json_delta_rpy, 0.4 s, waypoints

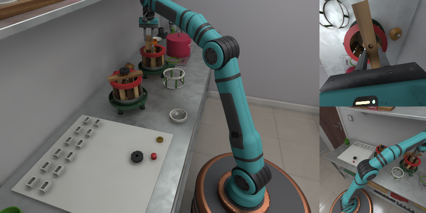R 370 -784 1061, 6 -1 -100, 97 -24 6, 30. Base. Camera 600 414 1499, -18 -76 -62, -97 25 -2

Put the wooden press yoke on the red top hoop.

{"arm": {"position": {"x": -28.8, "y": -19.1, "z": -8.2}, "rotation": {"roll": -0.4, "pitch": 0.2, "yaw": 0.7}, "grip": 0.00}, "base": {"forward": 0.1, "left": -0.2, "turn_left": 0.0}}
